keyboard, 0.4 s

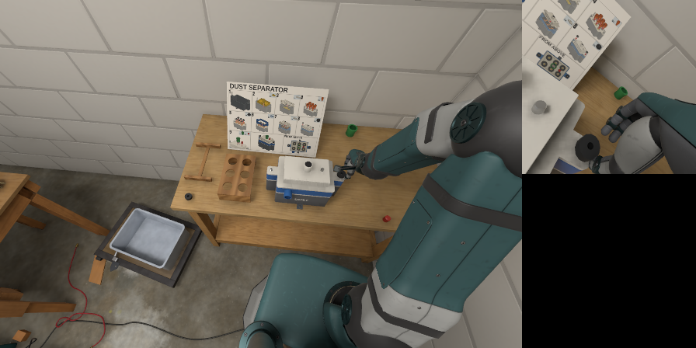R 320 674 430, 0 100 0, 28 0 96, 32, tips 15 23 124, 21 70 125, 4 70 125. Base. Head 21 58. Camera 826, 0 85 53, 100 0 0

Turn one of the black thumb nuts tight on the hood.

> a34 f1 w8 q4 x1 thumb 1 1 0
